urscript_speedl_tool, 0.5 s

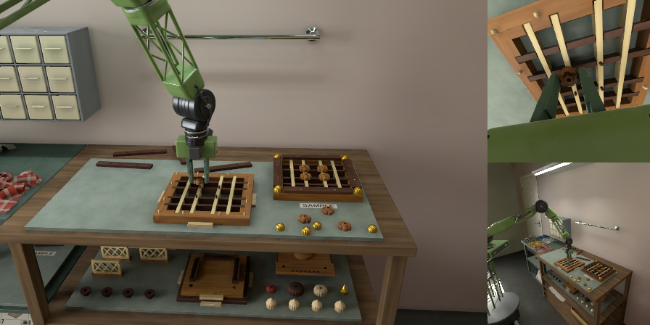R -137 567 1079, 0 100 0, 100 0 -6, 34. Base. Camera 625, 0 42 91, 100 1 0

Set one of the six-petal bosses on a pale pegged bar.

speedl(in_tool([0.001, 0.002, 0.025, 0.00, 0.00, 0.02]), a=5)
rq_move(255)
set_base([0.000, 0.000, 0.000])
